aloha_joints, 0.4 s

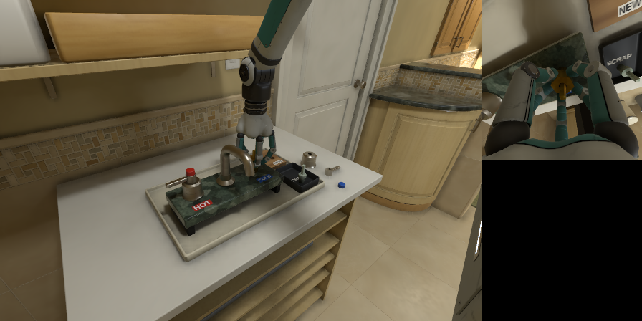R joints 12 51 94 0 35 165, 612 -118 110, 0 0 -100, -100 -5 0, 29, tips 0 -24 145, 25 -9 146, 14 19 146, -12 16 146, -19 -7 146. Torso joints 861. Base. Camera 205 346 469, 61 -61 -51, -71 -71 0
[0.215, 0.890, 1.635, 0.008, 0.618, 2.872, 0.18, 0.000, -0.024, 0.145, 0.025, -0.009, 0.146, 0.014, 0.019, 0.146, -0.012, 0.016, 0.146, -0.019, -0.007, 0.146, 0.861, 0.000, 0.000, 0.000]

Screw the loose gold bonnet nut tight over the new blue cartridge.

[0.214, 0.890, 1.633, 0.006, 0.622, 2.909, 0.09, 0.000, -0.013, 0.140, 0.008, -0.003, 0.137, 0.006, 0.003, 0.137, -0.002, 0.004, 0.138, -0.005, -0.003, 0.139, 0.860, 0.000, 0.000, 0.000]
